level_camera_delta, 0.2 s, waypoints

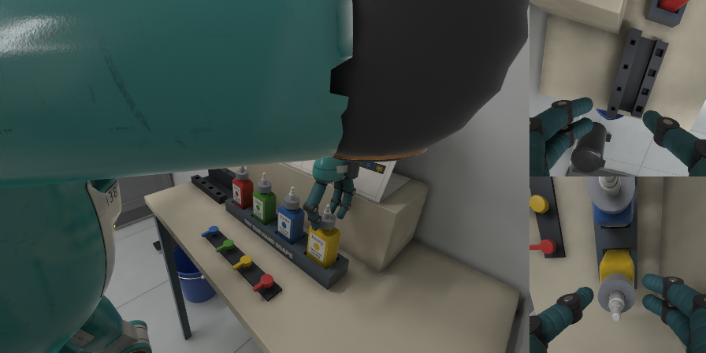R 123 286 401, 0 100 0, 75 0 66, 49, tips 0 -33 145, 12 32 146, -12 33 146. L -151 207 806, 1 100 0, -59 0 -81, 50, tips 0 34 145, 12 -33 146, -12 -33 147. Base. Camera 427, 0 44 90, 100 0 0

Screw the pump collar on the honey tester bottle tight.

R500500500500500500491t500503500i500496500m500496500 L500500500500500500501t500501500i500500500m500499500 B500500500
